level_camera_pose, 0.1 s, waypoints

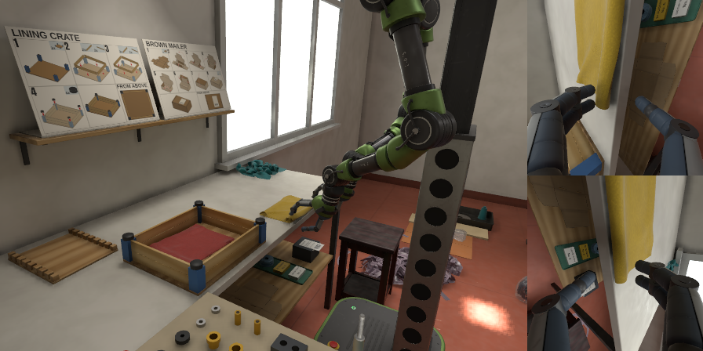R 253 539 1314, -65 64 40, -55 -76 34, 56, tips 0 -37 146, 12 36 147, -12 36 146. L 145 539 1137, -66 64 40, 55 77 -34, 56, tips 0 37 145, 12 -36 146, -12 -36 147. Base. Camera 553, 1 31 95, 100 -2 0
R563635579435564540445424534056t500500500i500500500m500500500 L536635534434564540555577466056t500500500i500500500m500500500 B500500500

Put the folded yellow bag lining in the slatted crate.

R562639579435566539444425534056i500501500m500501500 L535639535435565539555576466056
